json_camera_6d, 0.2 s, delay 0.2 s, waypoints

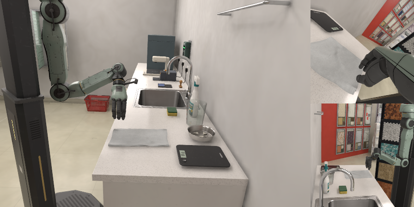R -180 64 1150, -5 98 21, 13 22 -97, 24, tips 19 35 149, 28 78 150, 5 78 150, -16 78 146. Camera 543, 5 -94 -32
{"arm": {"position": [-0.180, 0.064, 1.150], "rotation": [0.990, 0.022, 0.138, 0.130, 0.220, -0.967], "gripper": 0.024, "thumb": [0.019, 0.035, 0.149], "index": [0.028, 0.078, 0.150], "middle": [0.005, 0.078, 0.150], "ring": [-0.016, 0.078, 0.146]}}

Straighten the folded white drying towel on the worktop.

{"arm": {"position": [-0.143, 0.052, 1.136], "rotation": [0.988, -0.001, 0.157, 0.155, 0.198, -0.968], "gripper": 0.037, "thumb": [0.019, 0.027, 0.149], "index": [0.028, 0.086, 0.150], "middle": [0.005, 0.086, 0.150], "ring": [-0.016, 0.086, 0.146]}}
